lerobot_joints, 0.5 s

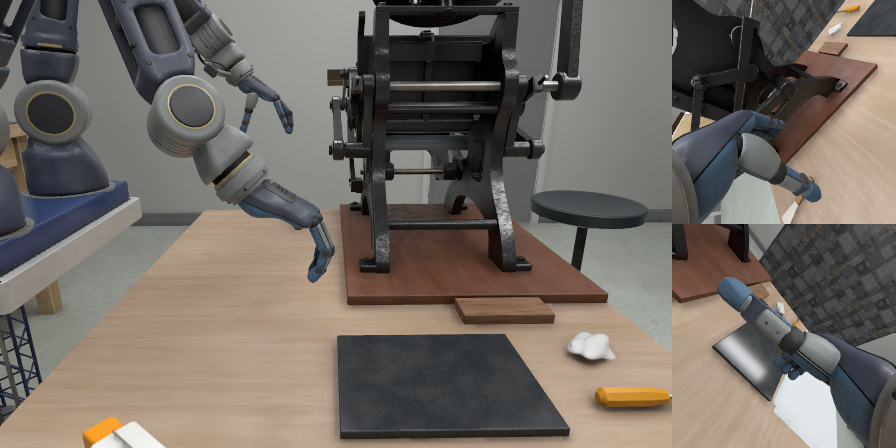R joints 8 31 -12 125 129 22 -142, 681 -240 165, 6 1 -100, 100 0 6, 31, tips 102 13 40, 18 57 105, 3 57 105, -11 57 102. L joints 22 5 -7 133 66 19 -88, 579 267 282, 0 0 -100, -100 0 0, 81, tips 13 10 103, 18 -89 104, 3 -89 105, -11 -90 102. Torso joints 450. Camera 721 -753 387, 1 95 -31, 100 -1 0
{"right_j1.pos": 8.1, "right_j2.pos": 31.0, "right_j3.pos": -12.1, "right_j4.pos": 124.6, "right_j5.pos": 129.4, "right_j6.pos": 22.4, "right_j7.pos": -141.6, "right_grip.pos": 39, "right_thumb_x.pos": 102.4, "right_thumb_y.pos": 12.7, "right_thumb_z.pos": 40.3, "right_index_x.pos": 17.6, "right_index_y.pos": 56.7, "right_index_z.pos": 105.3, "right_middle_x.pos": 3.4, "right_middle_y.pos": 56.7, "right_middle_z.pos": 105.2, "right_ring_x.pos": -10.6, "right_ring_y.pos": 56.8, "right_ring_z.pos": 102.0, "left_j1.pos": 21.7, "left_j2.pos": 5.1, "left_j3.pos": -6.5, "left_j4.pos": 133.4, "left_j5.pos": 66.1, "left_j6.pos": 18.7, "left_j7.pos": -87.9, "left_grip.pos": 100, "left_thumb_x.pos": 12.6, "left_thumb_y.pos": 10.3, "left_thumb_z.pos": 103.3, "left_index_x.pos": 17.8, "left_index_y.pos": -89.0, "left_index_z.pos": 104.3, "left_middle_x.pos": 3.4, "left_middle_y.pos": -89.5, "left_middle_z.pos": 105.3, "left_ring_x.pos": -10.6, "left_ring_y.pos": -90.1, "left_ring_z.pos": 102.1, "t1.pos": 449.9}

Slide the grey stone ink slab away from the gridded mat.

{"right_j1.pos": 9.3, "right_j2.pos": 46.4, "right_j3.pos": -9.1, "right_j4.pos": 103.9, "right_j5.pos": 132.8, "right_j6.pos": 23.3, "right_j7.pos": -140.3, "right_grip.pos": 39, "right_thumb_x.pos": 102.5, "right_thumb_y.pos": 12.8, "right_thumb_z.pos": 40.2, "right_index_x.pos": 18.0, "right_index_y.pos": 56.6, "right_index_z.pos": 105.2, "right_middle_x.pos": 3.3, "right_middle_y.pos": 56.6, "right_middle_z.pos": 105.3, "right_ring_x.pos": -10.1, "right_ring_y.pos": 57.1, "right_ring_z.pos": 102.4, "left_j1.pos": 21.7, "left_j2.pos": 5.1, "left_j3.pos": -6.6, "left_j4.pos": 133.4, "left_j5.pos": 65.9, "left_j6.pos": 18.7, "left_j7.pos": -87.6, "left_grip.pos": 100, "left_thumb_x.pos": 12.6, "left_thumb_y.pos": 10.3, "left_thumb_z.pos": 103.3, "left_index_x.pos": 17.8, "left_index_y.pos": -89.0, "left_index_z.pos": 104.3, "left_middle_x.pos": 3.4, "left_middle_y.pos": -89.5, "left_middle_z.pos": 105.3, "left_ring_x.pos": -10.6, "left_ring_y.pos": -90.1, "left_ring_z.pos": 102.1, "t1.pos": 449.6}
